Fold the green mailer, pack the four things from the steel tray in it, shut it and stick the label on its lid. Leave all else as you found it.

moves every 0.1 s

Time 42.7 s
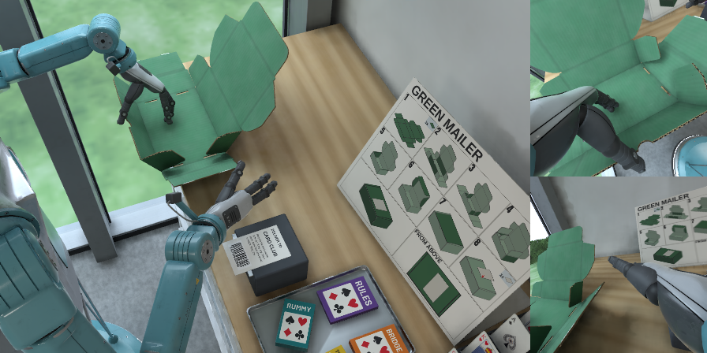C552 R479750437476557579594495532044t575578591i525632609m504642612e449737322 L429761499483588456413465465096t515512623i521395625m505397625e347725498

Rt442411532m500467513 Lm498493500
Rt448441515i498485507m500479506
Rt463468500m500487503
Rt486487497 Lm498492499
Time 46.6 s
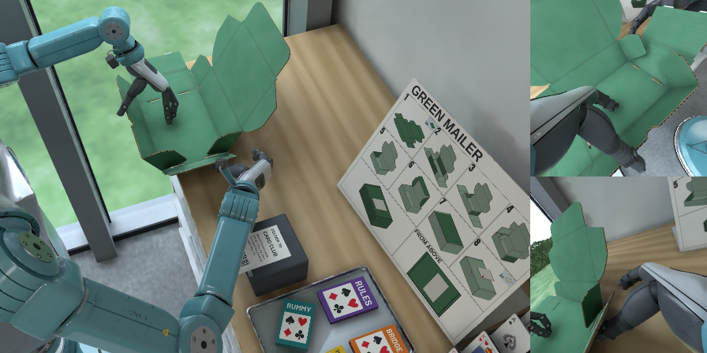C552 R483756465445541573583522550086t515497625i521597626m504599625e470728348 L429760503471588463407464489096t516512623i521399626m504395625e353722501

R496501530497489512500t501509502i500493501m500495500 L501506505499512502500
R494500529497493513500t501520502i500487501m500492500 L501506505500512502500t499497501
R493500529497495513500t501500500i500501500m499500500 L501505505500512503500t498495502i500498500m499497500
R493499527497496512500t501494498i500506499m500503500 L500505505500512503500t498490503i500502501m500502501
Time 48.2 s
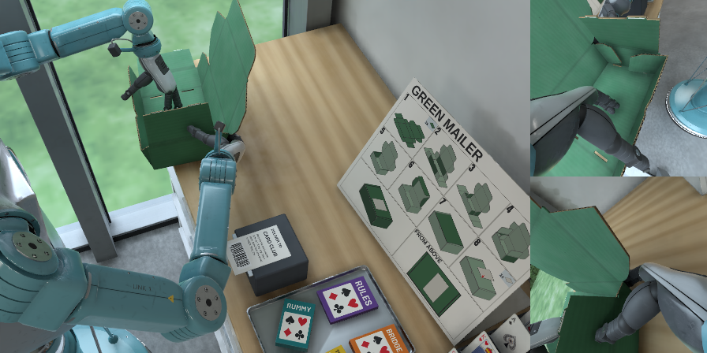C552 R469752480445523580573559533086t514496624i521596625m504599625e468728361 L430761509456589486413462533096t521513623i521398626m504402626e365716503

R495501508494515492500t502523501i500487501m500492500 Lt494497501i500499500
R496502508493513490500t502531500i500482501m500489500
R497504507492511488500t502533498i500480500m500488500 Lt495497501i500499500
R497504506492509487500t501528496i500480499m500487499 Lt495495502
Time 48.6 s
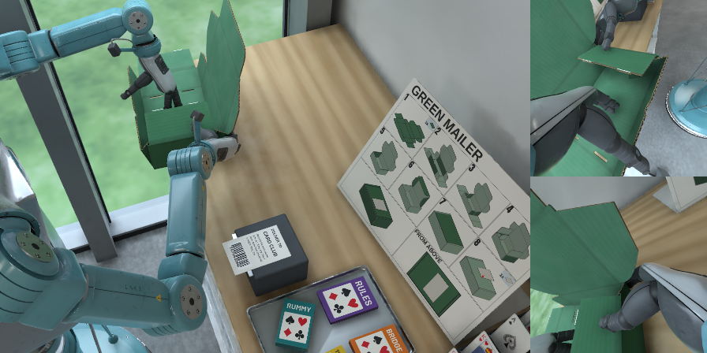C552 R469752483465536586585551513057t517516626i521585626m504591625e460733366 L430761509456589486413462533096t520515622i521398626m504401626e365716503

R497505504494505491500i500483498m500487499 Lt495493502i500501500
R498505502t497511497i500487498m500488499 Lt495492503m500496500
Rt495504499i500491499m500492500 Lt495494502m500495500
Rt494501499i500496499 Lt495495502i500499500
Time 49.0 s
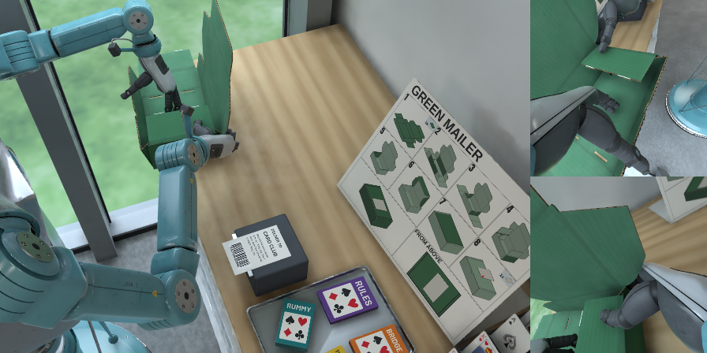C552 R469753483471542586589545508047t521520624i521579626m504585625e458733368 L430761509456589486413462533096t520516622i521399626m504401626e365716503

Rt494498500i500499500m500497500 L499504500499501498500t495491503i500500501m500496500
Rt494497500i500500499 L499497497495500489500t495490503i500502501
Rt494497500i500501500m500498500 L497489494491500480500
Rt494497500 L496485494489501475500
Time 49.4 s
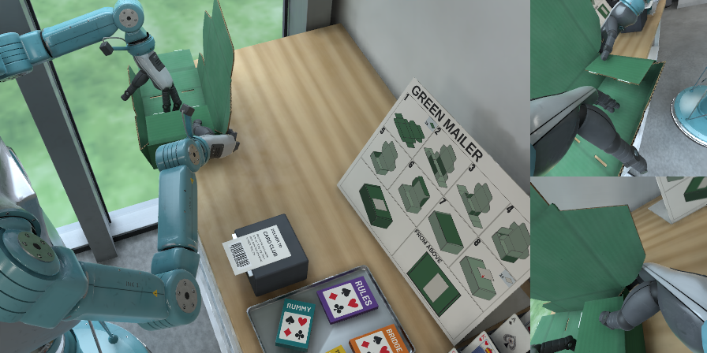C552 R469753483472542586589545507050t521517624i521580625m504584625e458734369 L430758507469593481409477534096t516512623i521400626m504397626e358718503

Rt494497500i500501500m500499500 L496485493489501474500t499492502i500502500m500501499
Rt495500500i500499500m500497500 L497486494488502473500t500494502m500503500
L497487495488502474500t500495501i500502500
Rt496501500 L497488494488502474500t500495501i500503500m500503500
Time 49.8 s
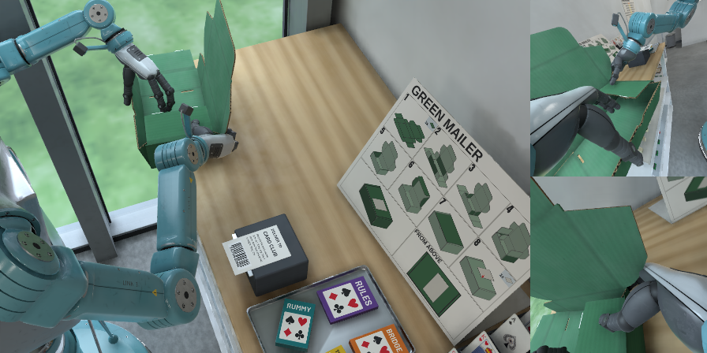C552 R468753484472542586589545507053t519514624i521580625m504583626e457734369 L430753505500595468408513537089t515504625i521402626m504399626e345723500

L498489491488504475500t500494501i500504501m500503500
L502492483491510479500t500494501
L506495475496516484500t500494501i500504500m500503500
Rt496500500 L509500469501515492500t499494501i500504500m500503500
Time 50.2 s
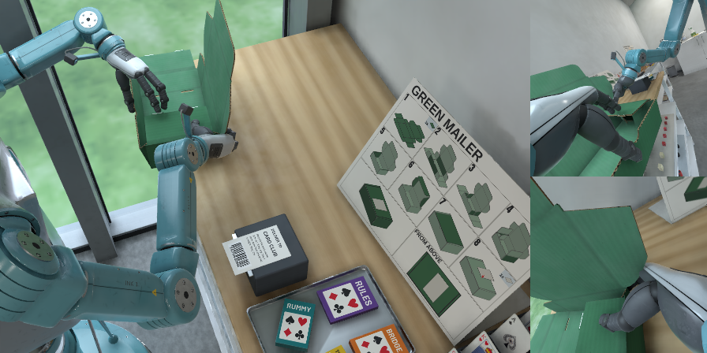C552 R468753484472542586589545507052t519514624i521579625m504583626e457734369 L431749497526584452424548544081t516500626i521407627m504402626e344729494

L510504469504511499500t499492501i500504500m500503500
L508508476509507508500t499491500i500503500m500503500
L506509486512504513500t499490500i500504500
L504507494509501510500t499491500i500504500m500503500
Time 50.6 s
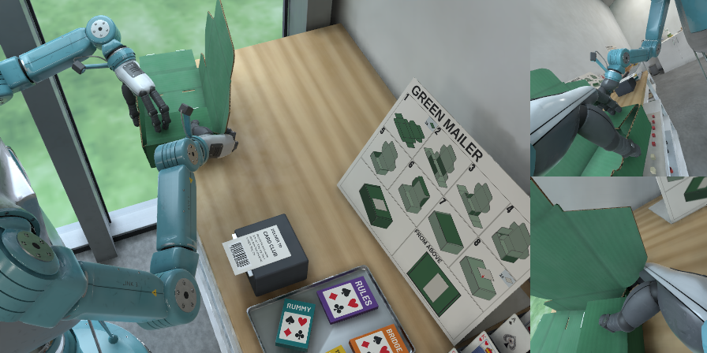C552 R468753483472542586589545507052t518514624i521579625m504583626e457734369 L434751487514590459427537557070t517494627i521412627m504405625e348728494

Lt499491499i500505499m500505500
Rt498497500i500503500m500501500 Lt499490499i500506499m499506500
Rt498490500i500509500m500507500 Lt499490499i500506499m499507500
R501500500500500500500t497486500i500511500m500509500 L501500500500500500500t499487498i500508499m499510500
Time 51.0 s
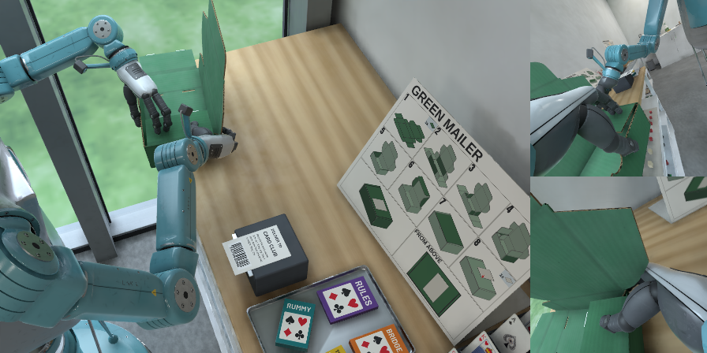C552 R468753483472543586589545507056t517511625i521582625m504583626e457734369 L434751487512592462426534558062t517488626i521417626m505406625e349728495

Rt497486499 Lt499485497i500509499m500512500
Rt499493499 L500501501t499483496i500511498m500514499
Rt501500500 Lt499481495i500515497m500518498
Rt501503500 Lt499481495i500514497m500518498
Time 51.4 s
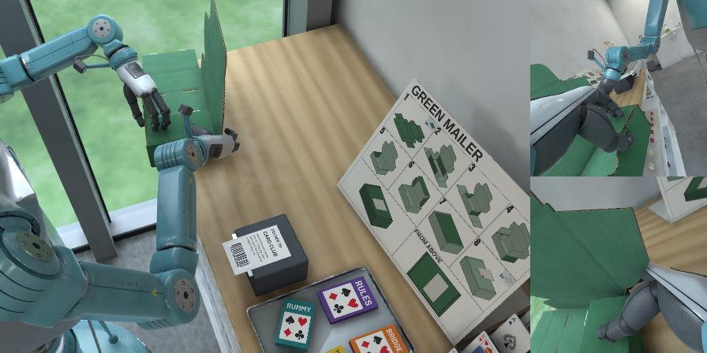C552 R468753483472543586589545507076t515500624i521590625m504590626e457734369 L434751487513591461427535558039t518476623i521428624m504415624e349728495

R500501501 Lt499483496i499512498m500516499
Rt500502500 Lt498490498i500506500
L500507501501500504500t498498500i500500501
L499509501502501505500t497501500i500497501m500509500
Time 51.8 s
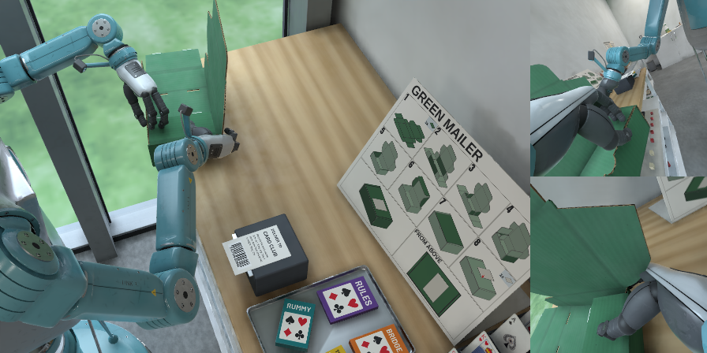C552 R468753484472543586589544507073t515502624i521590625m504590626e457734369 L434750487512591461426535558023t518469622i521438623m505423624e349728495

L499510500502501505500t497503501i500496501m499507500
Lt497505501i500495501
L499509501t497505501i500496501m500506500
Lm500507500
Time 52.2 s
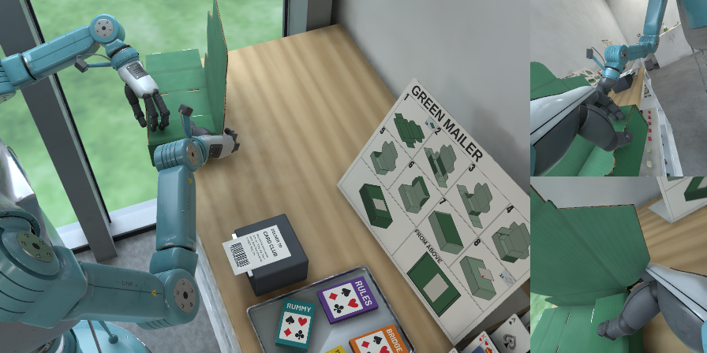C552 R468753483472543586589544507073t515503624i521590625m504590626e457734369 L434751487510592462426533559030t517473623i521433624m504423625e350728495

Lt499503501
Lm499506500
Lt499502500
R500501496504497503500t500498500i500503500m500503500 Lt499512500i500486500m499494500
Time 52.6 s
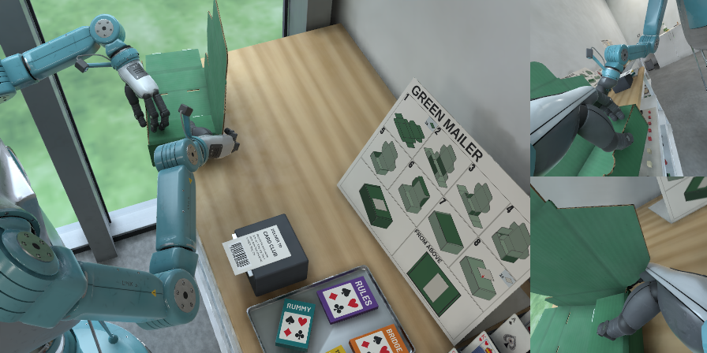C552 R468753483472543586589544507073t515503624i521590625m504590626e457734369 L434751487510592462426533559033t516476624i521432625m505423625e350728495

R498502488511489509500 Li500486501
R499502483515482510500t500497500i500504500m500504500 Lt500503500i500496500m499503500
R501501484513476505500i500502500e540476471 Lt500503500i500498500m499499502
R501501504497504499500t500497500i500502500e494502507 L501500500500500500500t500504500i500497500m499496502
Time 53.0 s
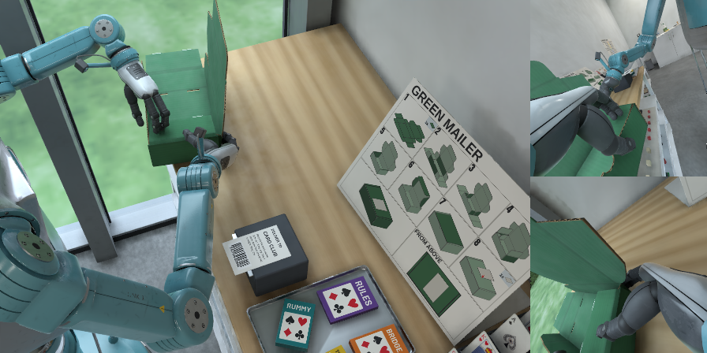C552 R467753478448525582579549536082t515500624i521595625m505599625e466730358 L434752487510592462426532559047t515484624i521423625m505422624e350728495

Rt500498500e475515517 L500501501m499494502
R499498505
Lt500502500m500497501
hold
